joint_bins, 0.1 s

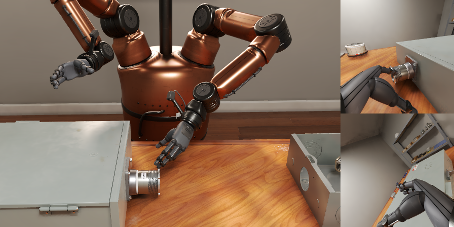R joints 35 34 24 143 1 -90 64, 495 -258 293, 95 32 5, 32 -94 -11, 81, tips 13 -10 103, 18 89 104, 3 90 105, -11 90 102. L joints 30 73 43 100 16 -19 -34, 568 -30 82, 3 -71 -71, -100 -2 -2, 81, tips 13 11 103, 20 -89 104, 11 -93 104, -8 -34 55. Torso joints 106. Camera 1448 -24 634, -90 3 -44, 3 100 0

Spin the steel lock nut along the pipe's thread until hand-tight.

128 128 128 129 128 127 128 255 128 128 128 128 128 128 128 128 128 128 128 128 125 118 126 128 134 134 130 255 128 128 128 128 128 128 128 129 128 128 128 128 128
